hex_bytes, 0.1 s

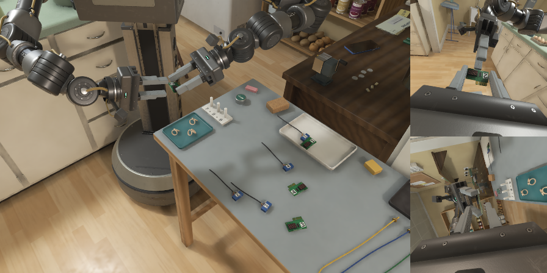R -124 549 702, 88 25 39, -23 97 -10, 32. L -85 551 720, -86 32 -39, -41 -1 91, 49. Camera 1572, -1 73 68, 100 1 0

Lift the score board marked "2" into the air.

800800800800800800B55822804832800800800A4C
